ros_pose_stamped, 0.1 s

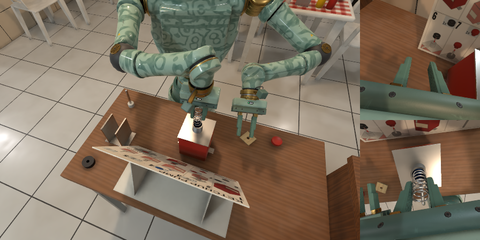R 530 14 208, 1 0 -100, -21 -98 0, 28. L 550 184 132, 81 -11 -58, -13 -99 0, 33. Camera 923 -18 732, -58 -4 -81, -4 100 -2
right_pose: {position: {x: 0.5299, y: 0.0142, z: 0.2081}, orientation: {x: -0.994, y: 0.107, z: -0.004, w: 0.000}}
right_gripper: {position: 0.0276}
left_pose: {position: {x: 0.5502, y: 0.1844, z: 0.1319}, orientation: {x: 0.887, y: -0.058, z: 0.456, w: 0.030}}
left_gripper: {position: 0.0332}

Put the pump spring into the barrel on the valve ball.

right_pose: {position: {x: 0.5286, y: 0.0164, z: 0.2055}, orientation: {x: -0.994, y: 0.107, z: -0.004, w: 0.001}}
right_gripper: {position: 0.0182}
left_pose: {position: {x: 0.5502, y: 0.1844, z: 0.1316}, orientation: {x: 0.887, y: -0.058, z: 0.456, w: 0.030}}
